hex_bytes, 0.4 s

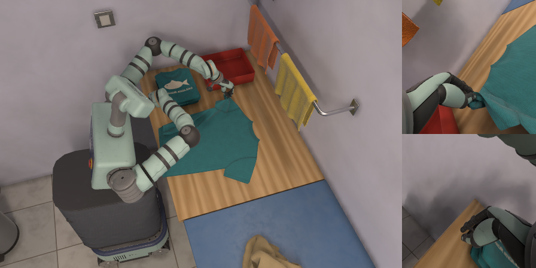R -248 1393 1154, -9 100 4, -35 -6 93, 0, tips 10 34 104, 20 45 106, 2 44 106. L 126 1357 1192, 0 100 0, -100 0 -8, 0, tips 18 -44 101, 18 -51 107, 4 -35 99. Base. Camera 2265, 0 82 57, 100 0 0

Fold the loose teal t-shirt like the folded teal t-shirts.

7CC7697FA8247EF83AE3E8107AC7FF7EB8707FC80E8767F47FC801801800800800FFF8008008008008008008008008008007FC7FE
